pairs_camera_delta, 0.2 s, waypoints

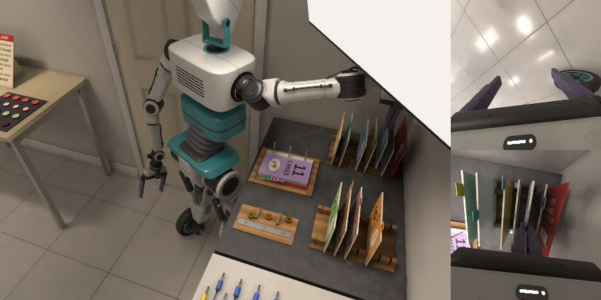R 652 -92 1361, 1 72 70, 94 24 -26, 4. L -426 243 1941, -24 85 46, 69 -18 70, 128. Base. Camera 1860, -2 -75 -67

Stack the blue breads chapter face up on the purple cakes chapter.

R: position x=-18 y=-4 z=-72 rotation rx=+14.9 ry=+3.8 rz=-3.7 grip=-4 | L: position x=+0 y=+1 z=-1 rotation rx=-0.1 ry=-0.5 rz=-0.3
